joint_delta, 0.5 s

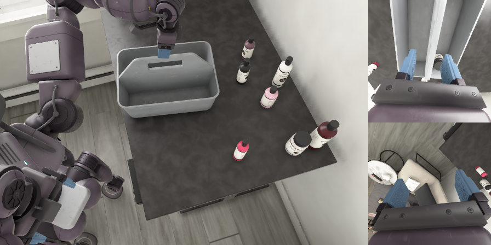R joints 161 50 -60 104 -44 109 -76, 459 2 489, 0 0 -100, 0 100 0, 94. L joints 109 143 -70 111 -59 104 -154, 424 578 285, -18 -11 -98, -44 90 -2, 50. Torso joints 81. Camera 732 36 1020, -17 38 -91, 93 37 -2

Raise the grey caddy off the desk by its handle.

L489494465491485469494500
